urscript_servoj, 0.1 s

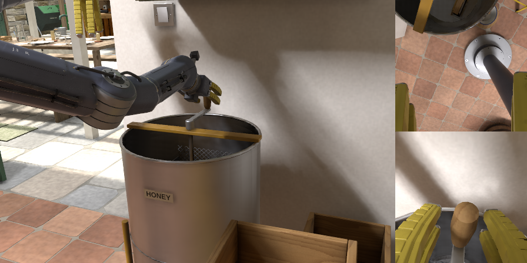R joints 61 -16 -73 51 -146 36 3, 708 375 420, 48 72 -51, 83 -56 0, 51. L joints 105 54 -80 137 -109 121 -141, 373 243 653, 0 0 -100, -8 -100 0, 110. Camera 465 -874 751, 15 93 -33, 98 -18 -4
servoj([1.0712, -0.2793, -1.2740, 0.8823, -2.5568, 0.6294, 0.0508]) # right
rq_move(138) # right
servoj([1.8357, 0.9451, -1.4033, 2.3911, -1.9072, 2.1163, -2.4638]) # left
rq_move(0) # left

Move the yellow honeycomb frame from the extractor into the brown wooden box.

servoj([1.0876, -0.2091, -1.3003, 1.0368, -2.6192, 0.7683, 0.1072]) # right
rq_move(140) # right
